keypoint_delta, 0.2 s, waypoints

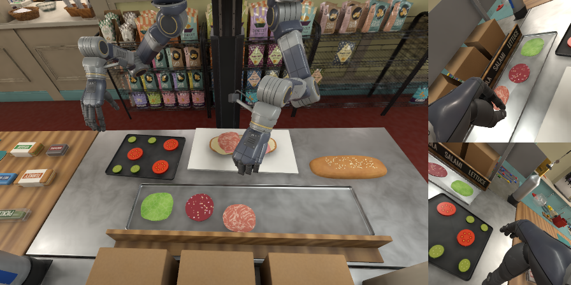R -413 461 562, 0 100 0, -14 0 -99, 96, tips 15 -12 123, 21 106 124, 4 106 125, -13 107 122, -28 104 102. L 60 497 345, 2 100 2, 57 -3 82, 0, tips 13 -39 125, 18 -50 125, 6 -44 74, -10 -40 65, -21 -39 59. Base. Camera 617, -4 74 67, 100 5 0

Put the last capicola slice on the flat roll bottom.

R500500500 L500501497500499501500499501t502495499i500502499m500500498r500500499l500499499 B500500500
